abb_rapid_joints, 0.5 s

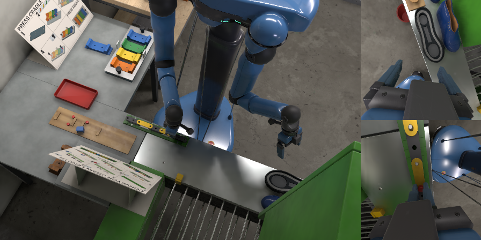R joints -40 0 108 0 -109 118, 349 9 49, 0 0 -100, -98 -20 0, 15. L joints 69 -9 143 0 -113 0, 195 511 195, 13 35 -93, 93 -36 -1, 94. Torso joints 655. Base. Camera 930 333 1589, -39 -20 -90, -51 86 4
T_ROB_R: MoveAbsJ [-39.8,0.2,108.5,0.1,-108.7,118.3], vmax, fine, tool0;
T_ROB_R: g_MoveTo 14.8;
T_ROB_L: MoveAbsJ [68.5,-8.5,143.4,-0.4,-113.0,0.0], vmax, fine, tool0;
T_ROB_L: g_MoveTo 94.0;
Set_torso [654.8];
Set_base [0.0,0.0,0.0];

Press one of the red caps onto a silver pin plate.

T_ROB_R: MoveAbsJ [-39.7,0.1,108.1,0.1,-108.3,118.3], vmax, fine, tool0;
T_ROB_R: g_MoveTo 25.8;
T_ROB_L: MoveAbsJ [68.5,-8.6,143.3,-0.4,-112.9,0.0], vmax, fine, tool0;
Set_base [-0.1,-0.1,0.0];
